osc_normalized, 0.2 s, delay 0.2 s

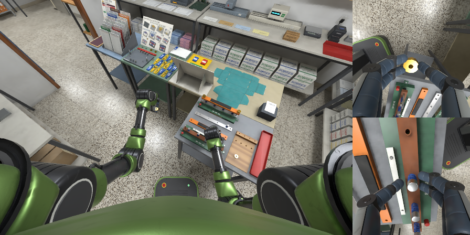R 430 -233 80, -1 0 -100, -86 51 1, 26, tips 0 -22 145, 12 21 147, -12 21 147. L 627 154 183, 0 0 -100, 93 -36 0, 18, tips 0 20 145, 12 -15 147, -12 -17 146. Base. Camera 101 0 962, 50 0 -87, 1 -100 0

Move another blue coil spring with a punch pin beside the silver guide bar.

[-0.001, 0.000, -0.004, 0.000, 0.000, 0.000, 0.59, 0.000, 0.000, 0.000, 0.000, 0.000, 0.000, 0.000, 0.000, 0.000, 0.000, 0.000, 0.000, 0.000, 0.000, 0.000, 0.95, 0.000, 0.000, 0.000, 0.000, 0.000, 0.000, 0.000, 0.000, 0.000, 0.000, 0.000, 0.000]
